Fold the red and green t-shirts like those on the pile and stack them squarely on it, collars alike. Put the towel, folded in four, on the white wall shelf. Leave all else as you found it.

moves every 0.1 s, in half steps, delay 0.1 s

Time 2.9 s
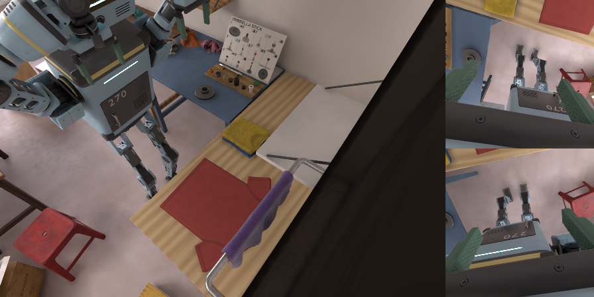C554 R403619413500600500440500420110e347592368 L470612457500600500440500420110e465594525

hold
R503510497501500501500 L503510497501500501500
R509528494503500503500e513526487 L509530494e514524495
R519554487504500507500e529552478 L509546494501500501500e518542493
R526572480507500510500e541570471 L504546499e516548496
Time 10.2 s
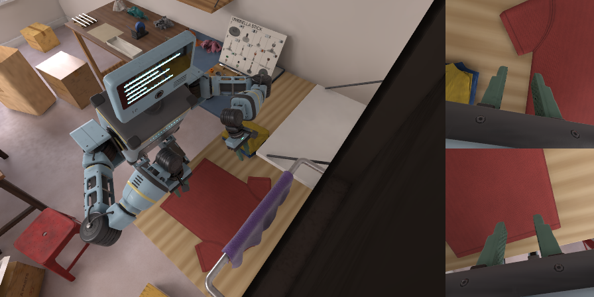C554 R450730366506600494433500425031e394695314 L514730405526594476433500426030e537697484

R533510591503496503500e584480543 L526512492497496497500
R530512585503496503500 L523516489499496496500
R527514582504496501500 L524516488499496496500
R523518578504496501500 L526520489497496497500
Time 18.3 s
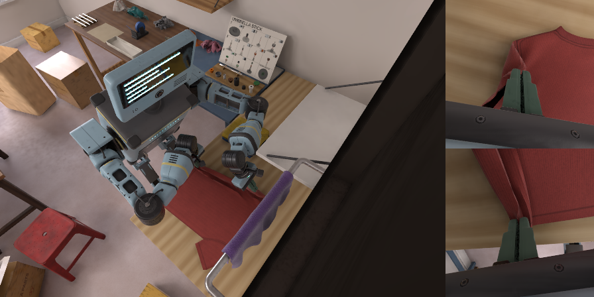C554 R457759414508599511441514421002e426707334 L524744371542590485440514421001e529703451

R496496496504502499500 L485494479504500499500
R492494489507502496500 L471490459506498497500
R489494483506500494500 L462492447506498494500
R486496483506500494500 L461500449504500496500
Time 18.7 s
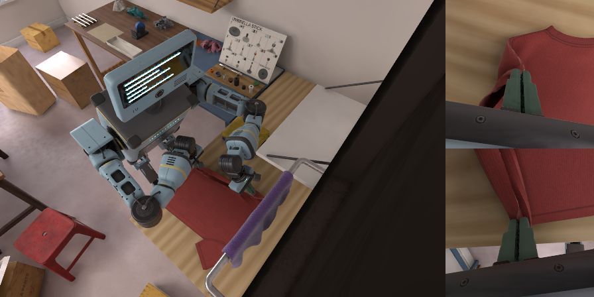C554 R456758412510598514441518422002e424707332 L520743365543589488441517421001e526702445

R487500484507500496500 L464506451504502496500
R489502486506500497500 L465510453504500496500
R489504486504500496500 L467514454504500496500
R489506486504500496500 L469518457506500494500
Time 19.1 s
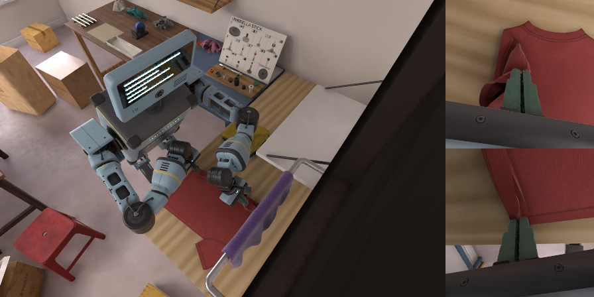C554 R453758409513597518441523422002e418708327 L512744355546589491442522422001e517701433

R490506487506500497500 L471522461506500494500
R490508487506500497500 L472528463506500497500
R492510489506500494500 L478532469506500497500
R493510490506500494500 L479534473504502496500
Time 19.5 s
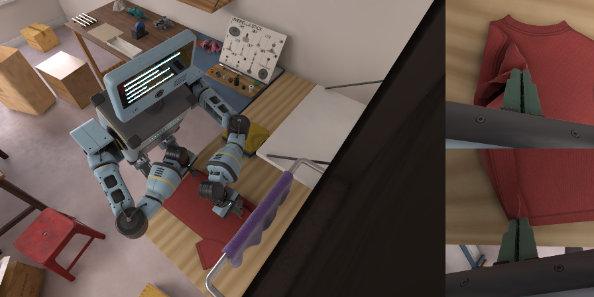C554 R451759406516596521442527423002e412710323 L506749347548588495443527423001e507702423

R494510491504500496500 L482538479504502496500
R496512496504500496500 L486538483504500496500
R497514497506500497500 L492540489504500496500
R497514497506500497500 L496540493504500496500
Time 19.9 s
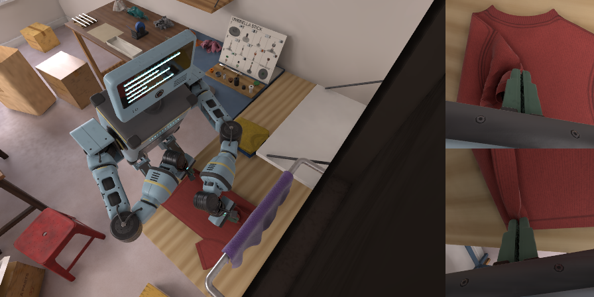C554 R450762404519595526443532424002e406713321 L502758342551586498443532424001e499705417

L499526496
R500502500501500499500 L499508499
hold
hold
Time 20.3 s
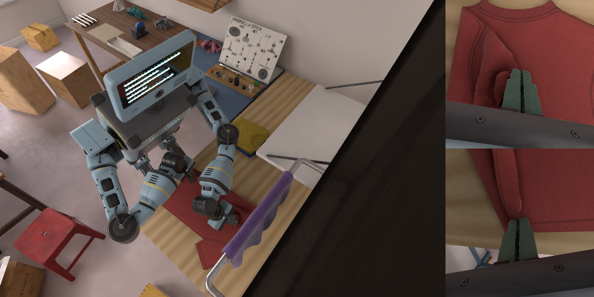C554 R450764404521594528443534425002e404715320 L502762341552585499444534424001e496708415

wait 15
L496500496
L492500489
L490502487
R500500500500500500513 L490504487500500500513
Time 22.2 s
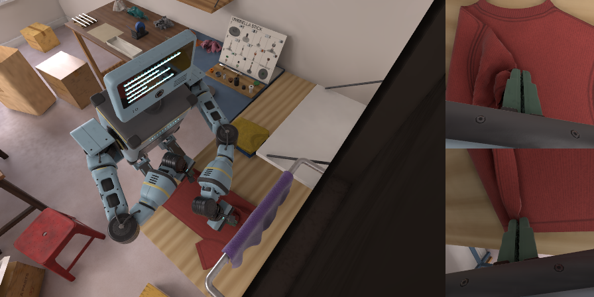C554 R450764404520594528443534425002e404715320 L501762340552585499444534424001e494707414

R499500499 L494504491
R497500497500500500525 L497500494499500501524
R497500494 L496500496496502504500
R494500491 L493500493491500506500
